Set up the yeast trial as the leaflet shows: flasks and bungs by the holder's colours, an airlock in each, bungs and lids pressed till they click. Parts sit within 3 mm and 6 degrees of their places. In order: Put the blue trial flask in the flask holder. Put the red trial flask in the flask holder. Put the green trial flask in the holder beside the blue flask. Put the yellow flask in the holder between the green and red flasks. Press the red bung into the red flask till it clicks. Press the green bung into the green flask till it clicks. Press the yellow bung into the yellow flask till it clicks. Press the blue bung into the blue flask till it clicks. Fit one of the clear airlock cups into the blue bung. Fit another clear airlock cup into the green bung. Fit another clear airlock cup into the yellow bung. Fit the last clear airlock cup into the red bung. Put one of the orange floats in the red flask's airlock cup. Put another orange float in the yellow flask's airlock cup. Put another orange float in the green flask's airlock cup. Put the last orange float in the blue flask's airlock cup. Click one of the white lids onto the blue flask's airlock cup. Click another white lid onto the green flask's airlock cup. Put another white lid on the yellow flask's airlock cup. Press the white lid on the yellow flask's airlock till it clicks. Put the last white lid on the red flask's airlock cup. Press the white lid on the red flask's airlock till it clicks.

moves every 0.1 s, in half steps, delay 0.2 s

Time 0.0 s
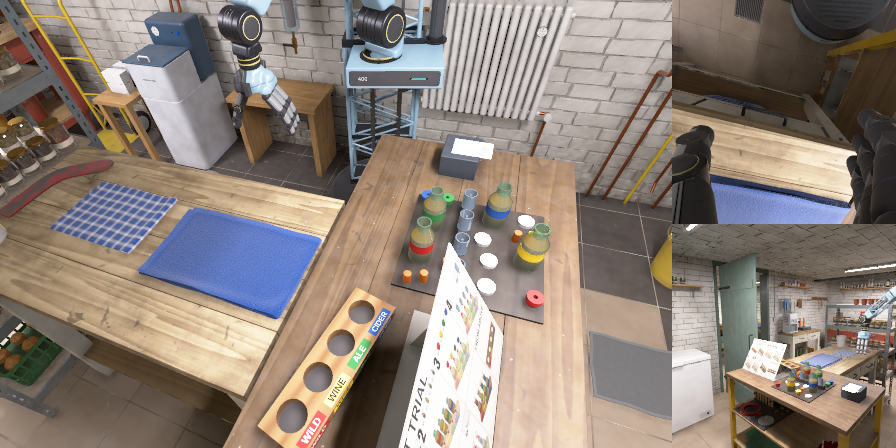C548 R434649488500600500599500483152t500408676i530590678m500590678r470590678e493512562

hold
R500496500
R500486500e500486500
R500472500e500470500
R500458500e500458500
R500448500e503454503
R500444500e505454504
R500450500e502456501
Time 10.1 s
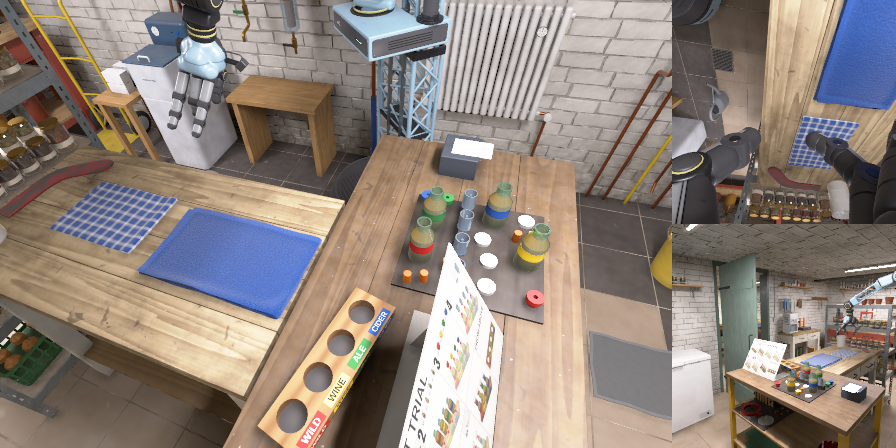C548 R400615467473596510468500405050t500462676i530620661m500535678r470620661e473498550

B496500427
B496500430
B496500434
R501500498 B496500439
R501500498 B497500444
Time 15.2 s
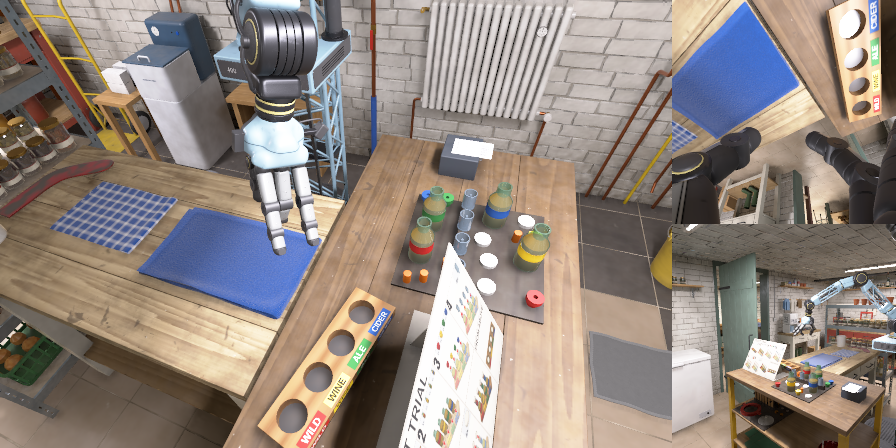C548 R464614362476596485553500415050t500462676i530620661m500535678r470620661e447497469

R506504500 B525502537
B521502530
B517501524
B513501519
B509501513
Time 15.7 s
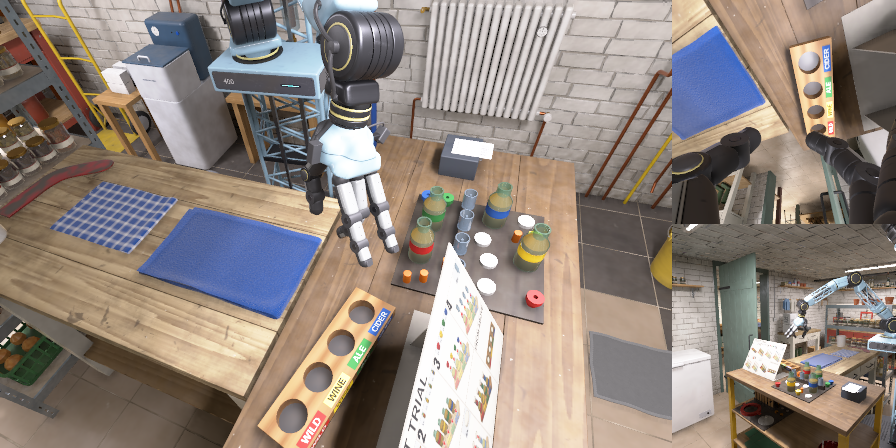C548 R492615354477596482565501424050t500462676i530620661m500535678r470620661e455497460

R490500502 B504501508
B501501508
B500501517
R500500503 B500501532
B500501545
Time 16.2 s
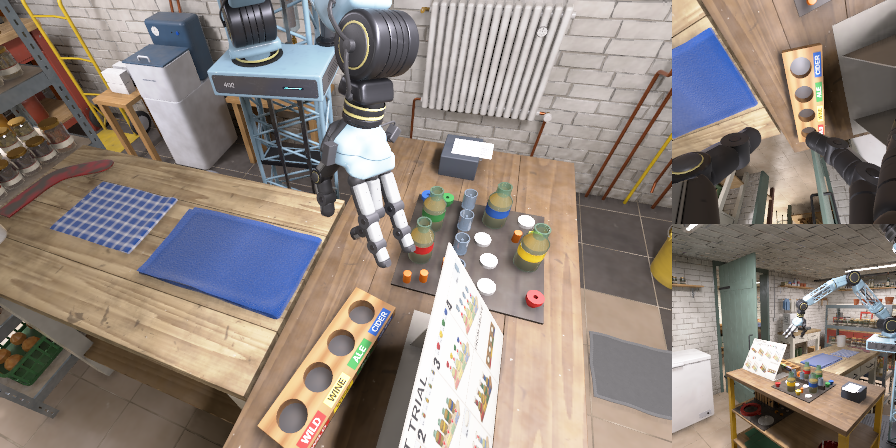C548 R496614354478596481567500426050t500462676i530620661m500535678r470620661e456496459

R502500504 B500501556
B500501565
R500500503 B499501570
B499501572
B499501570
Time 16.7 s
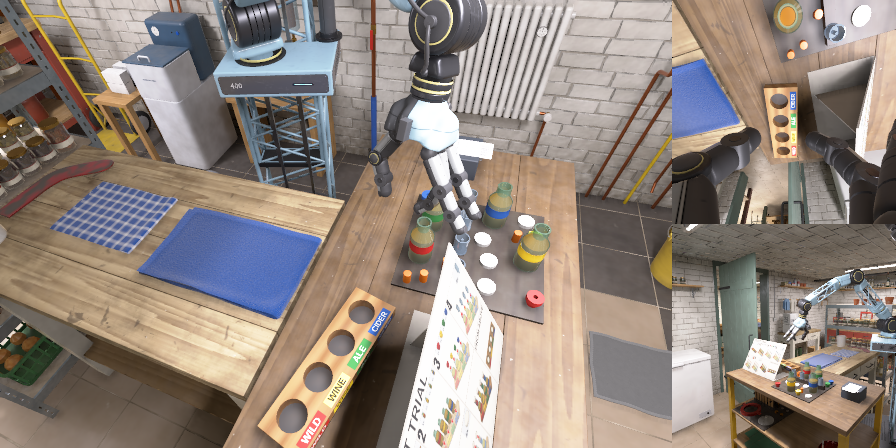C548 R532614370482596477580500440050t500462676i530620661m500535678r470620661e474496467

B500501566
B499501557
B499501545
R493500499 B499501532
R494500498 B499501518
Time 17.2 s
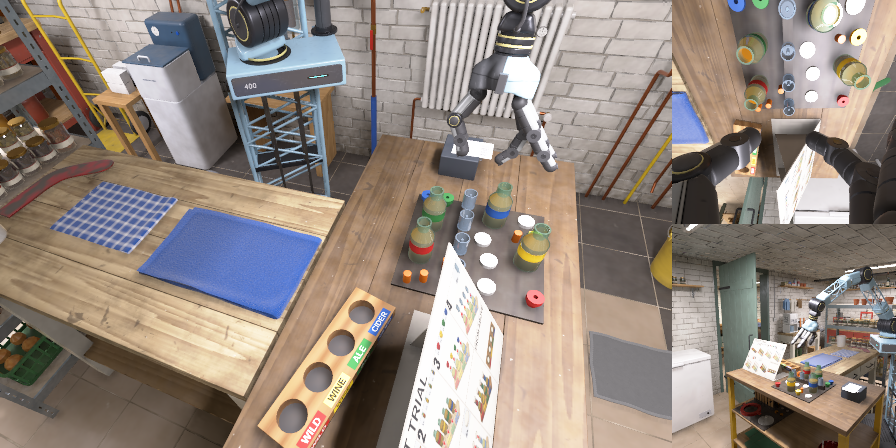C548 R570615398488596474591501460050t500462676i530620661m500535678r470620661e491496478

R494502495
R494502495
hold
hold
hold
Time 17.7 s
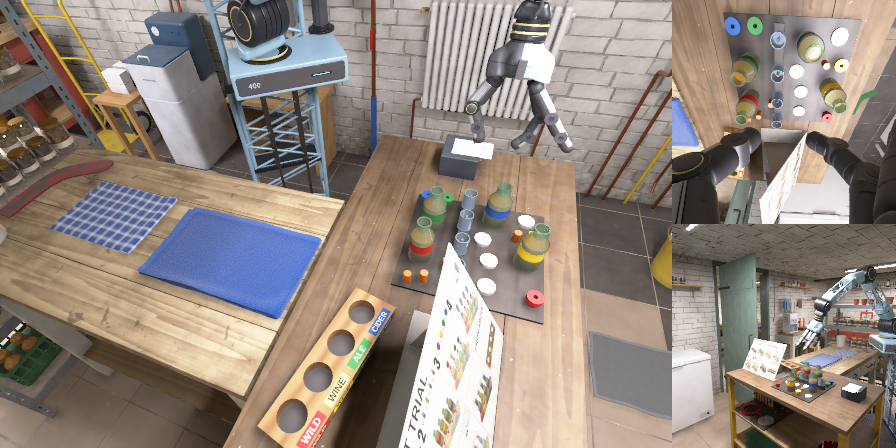C548 R576615404489596473593501464050t500462676i530620661m500535678r470620661e493496480

hold
R497502500 B500500500
R502508504501494498500
R509518508504488498500
R518532510508480497500
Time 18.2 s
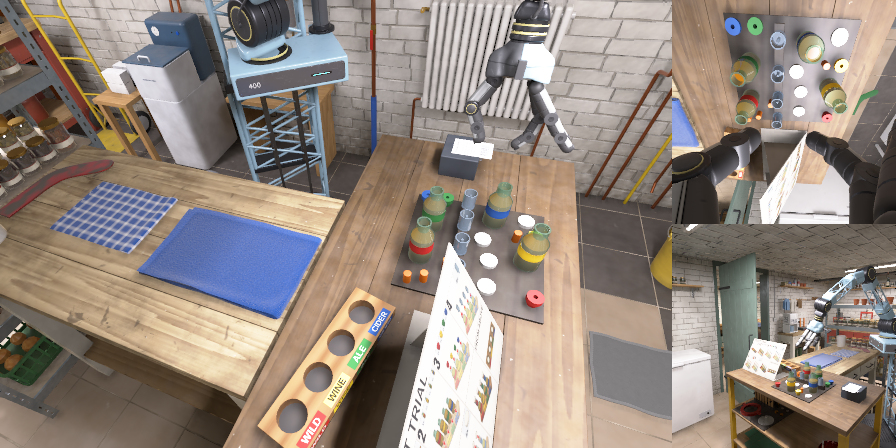C548 R576615404489596473593500464050t500462676i530620661m500535678r470620661e493496480

R526544512511474496500
R531552513514468496500
R534556516515466497500
R532556515517466496500
R529558515515466497500
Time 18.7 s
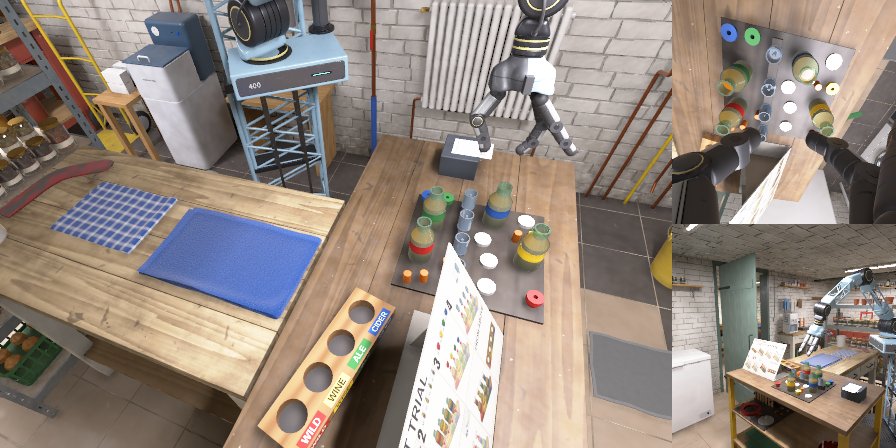C548 R583625408496598480599501486050t500462676i530620661m500535678r470620661e494502473

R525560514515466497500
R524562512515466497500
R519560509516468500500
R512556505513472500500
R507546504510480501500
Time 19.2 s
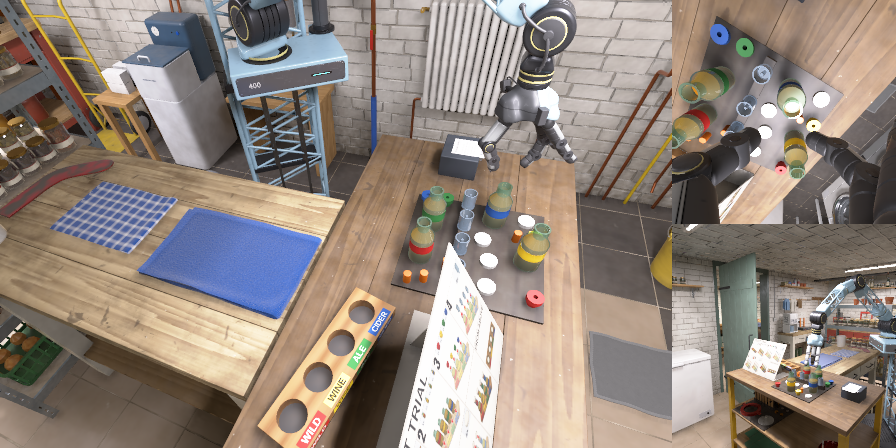C548 R591640412501600494599500517050t500462676i530620661m500535678r470620661e497514460

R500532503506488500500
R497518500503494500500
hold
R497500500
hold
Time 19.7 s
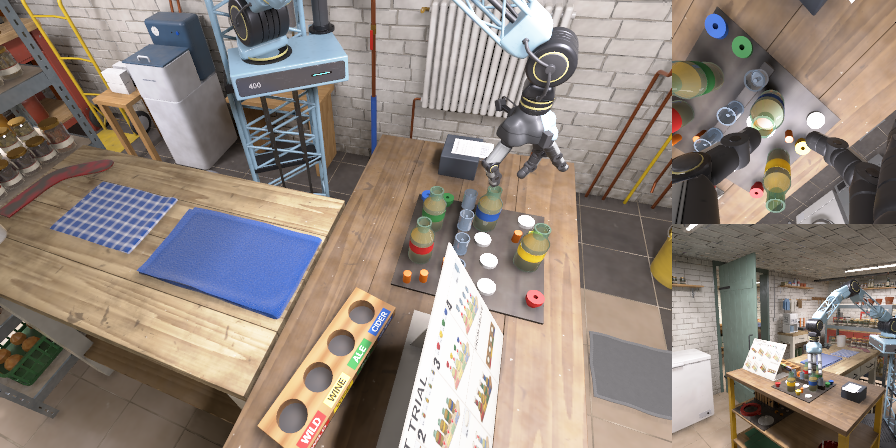C548 R593649412500600500595500530050t500462676i530620661m500535678r470620661e499520456

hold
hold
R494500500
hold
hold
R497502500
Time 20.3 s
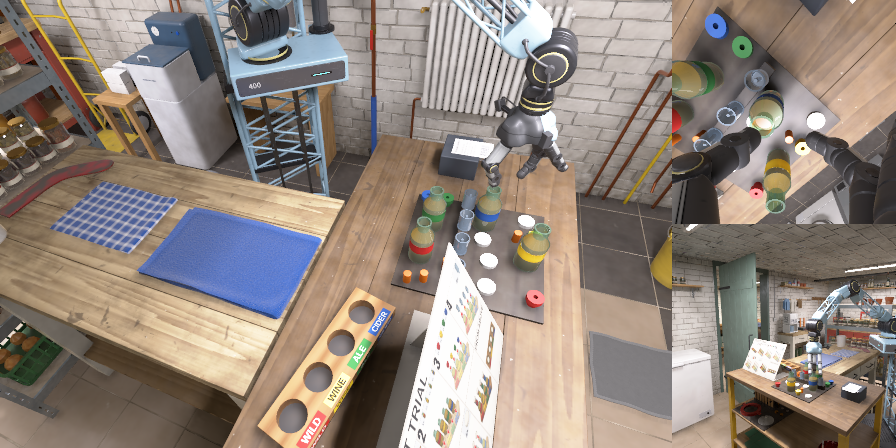C548 R592649412500600500595500530050t500462676i530620661m500535678r470620661e498520456

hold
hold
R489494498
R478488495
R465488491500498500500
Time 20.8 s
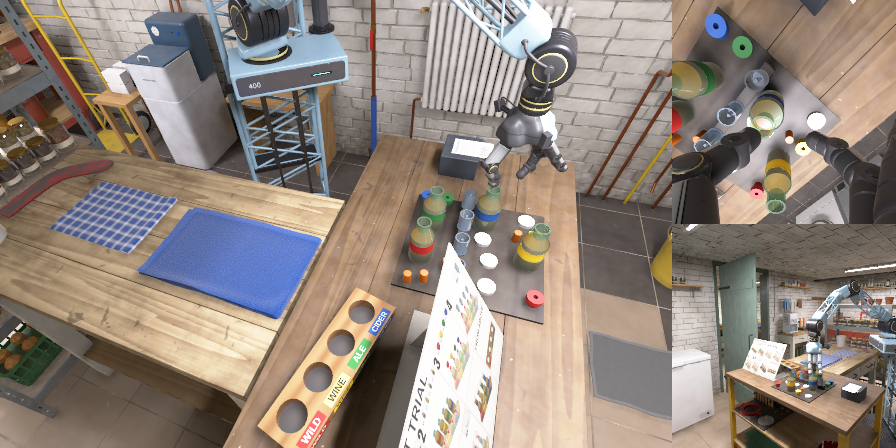C548 R592649412500600500595500530050t500462676i530620661m500535678r470620661e498519456

R459496489
R468510491500498500500
R483516496
R494512500
hold
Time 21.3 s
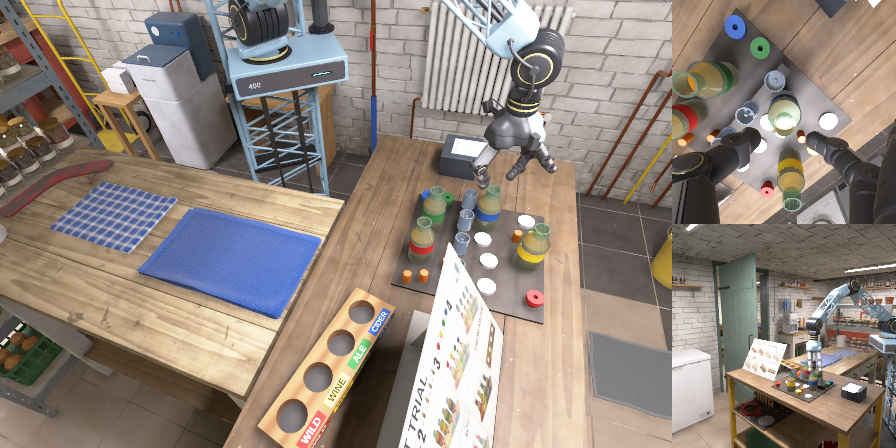C548 R585649410500600500595500531050t500462676i530620661m500535678r470620661e494516455

hold
hold
R497514500
R498528499
R498538499
